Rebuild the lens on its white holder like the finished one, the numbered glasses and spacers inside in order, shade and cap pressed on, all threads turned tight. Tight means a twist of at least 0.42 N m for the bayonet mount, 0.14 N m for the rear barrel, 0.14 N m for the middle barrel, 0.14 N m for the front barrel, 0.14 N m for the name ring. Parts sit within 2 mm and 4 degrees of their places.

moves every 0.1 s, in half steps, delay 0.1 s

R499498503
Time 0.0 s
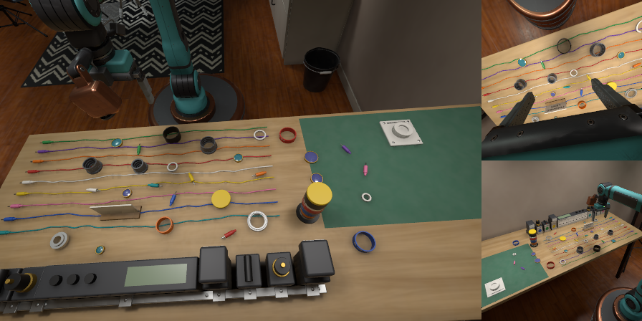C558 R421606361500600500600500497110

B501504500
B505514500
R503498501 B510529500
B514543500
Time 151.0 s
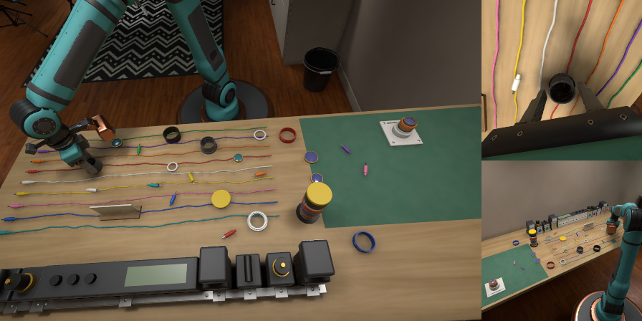C558 R364664350500600500445500584061

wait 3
R503498501500500500491
hold
hold
R505484502
R511470503
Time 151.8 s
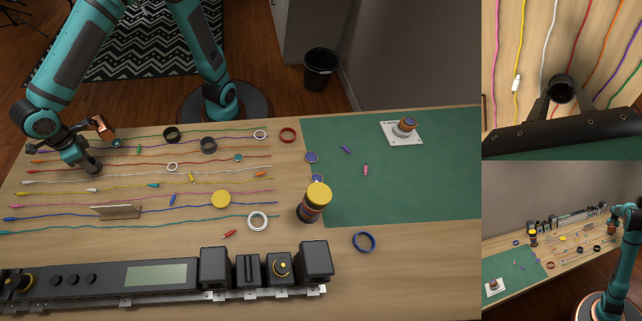C558 R364664350500600500445500584046

R528454505500496500500
R549450507500490500500
R585456511500484500500
R614466514500478500500
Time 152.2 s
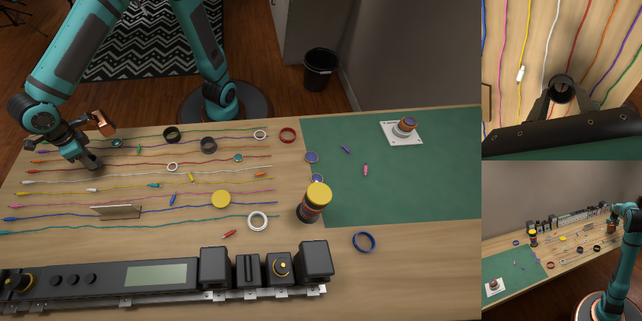C558 R368659350500600500443500582046

R638478516500474500500
R648482518500472500500
R655486519499470498500
R655486519499470498500
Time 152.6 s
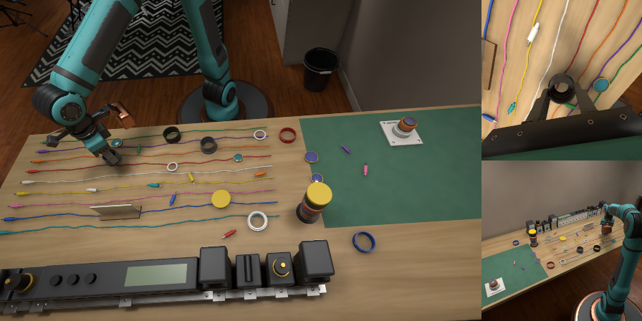C558 R388655352499600500433499574046

R657488518499468498500
R657488518499468498500
R658488519499468498500
R658488519499470498500
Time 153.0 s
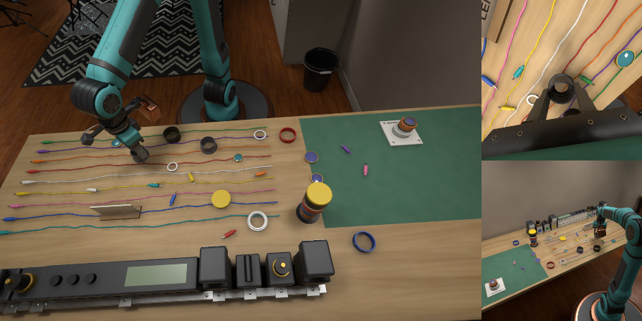C558 R412654354500600500422500562046

R658488519500470500500
R658488519502470499500
R658488519501470497500
R657488518501470497500
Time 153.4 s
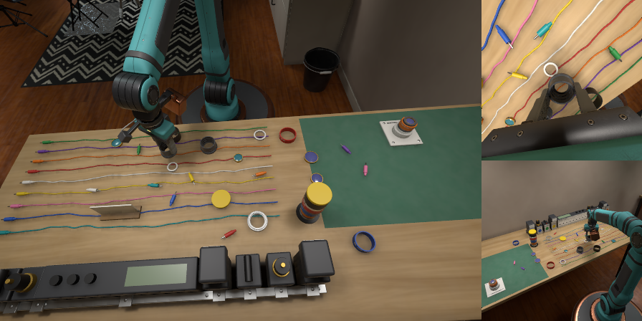C558 R435652356499600500413499549046

R657488518499468498500
R657488518499468498500
R657486518499468498500
R655488519501470497500
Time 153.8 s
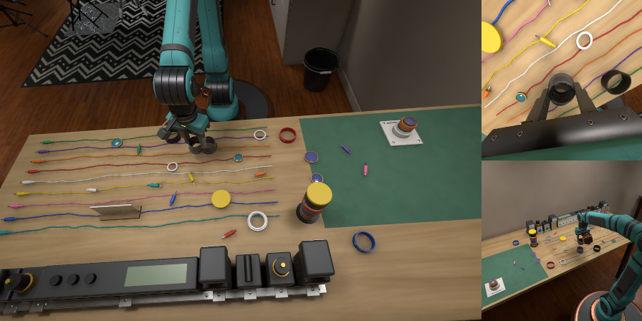C558 R459651358499600500406499535046

R657488518501470497500
R658488519501470497500
R658488519499470498500
R658488519499468498500
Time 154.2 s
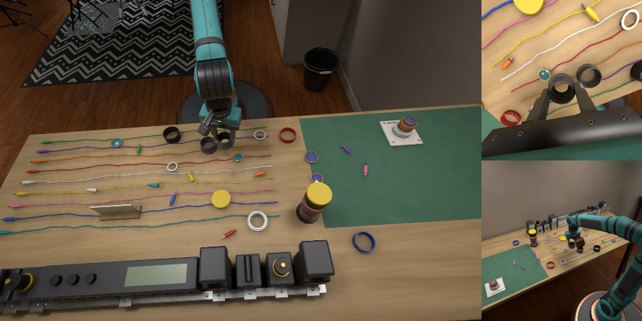C558 R483649361499600500402499519046

R657488518499468498500
R657488518501468497500
R657488518501470497500
R657488518501470497500
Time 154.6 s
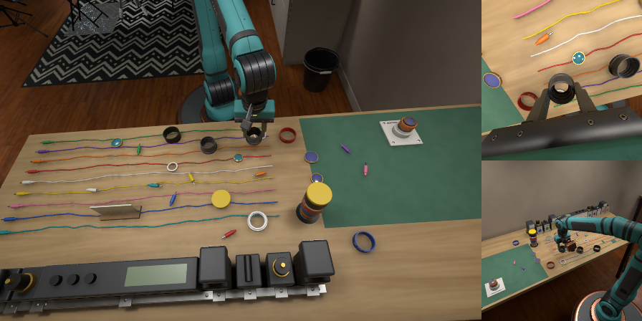C558 R506648363499600500400499503046

R657486518499470498500
R657488518499468498500
R659488517502468499500
R657488518502468499500
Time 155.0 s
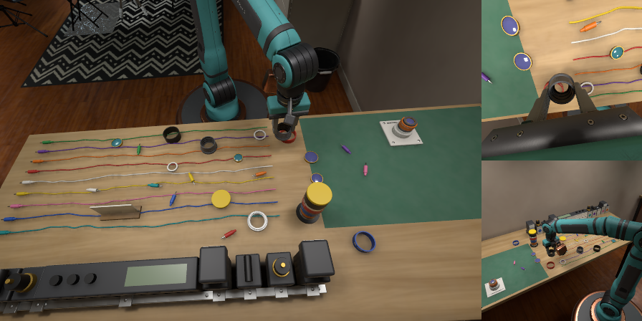C558 R530646365499600499401499487046

R659488517502470499500
R657488518501470497500
R658488519499470498500
R657488518499470498500
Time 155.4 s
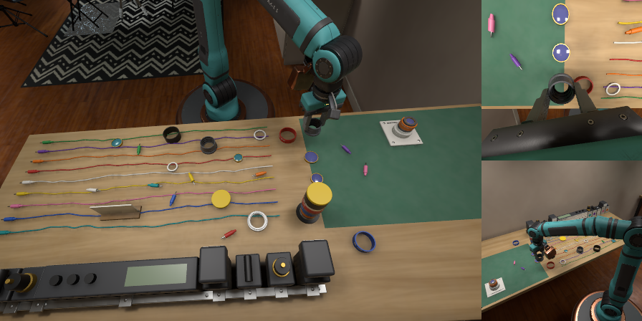C558 R553645367499600500404499472046

R657488518499470498500
R657488518501468497500
R657490518501468497500
R657488518501468497500
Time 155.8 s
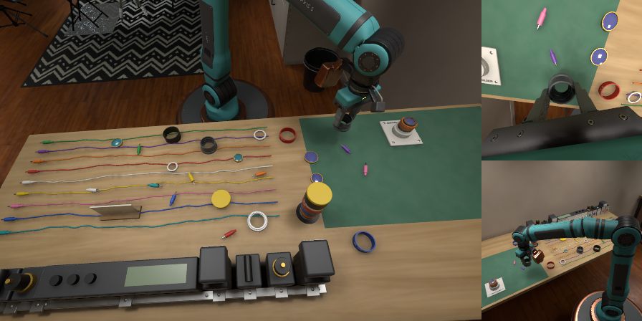C558 R577643369499600500410499457046

R657488518500470500500
R657488518500470500500
R655488519499470498500
R654490520501470497500
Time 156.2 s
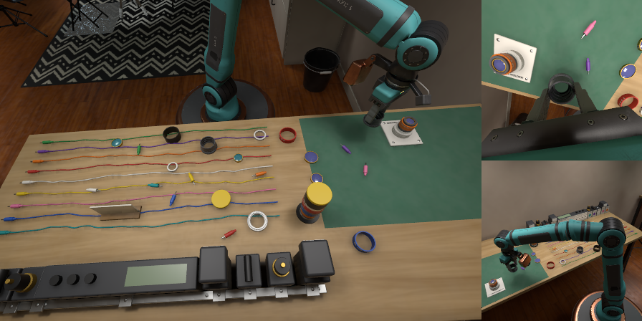C558 R601642371499600500418499443046

R646490519501470497500
R637494517501472497500
R614506514499478498500
R590516511499484498500
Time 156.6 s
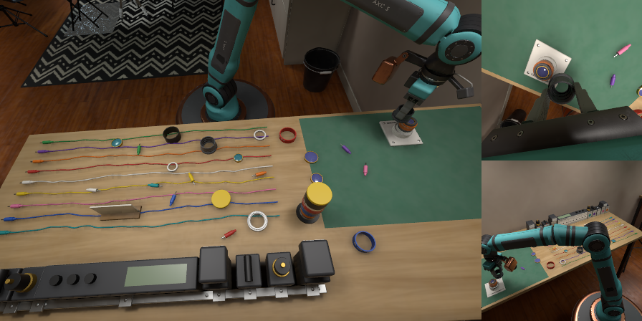C558 R623641373500600500428500431046

R559524509
R532524505
R514516504
hold
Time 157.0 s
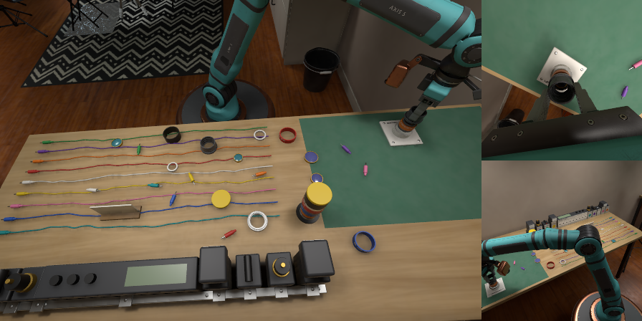C558 R633645374500600500432500427046

hold
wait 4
R495496503
hold
hold
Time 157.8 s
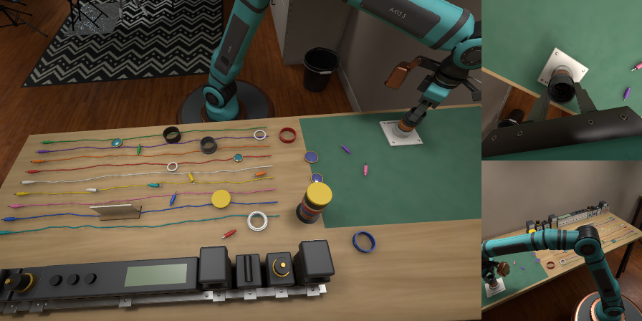C558 R633646374500600500432500427046

hold
R498498501
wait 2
R498502501
R498506501
R498510501
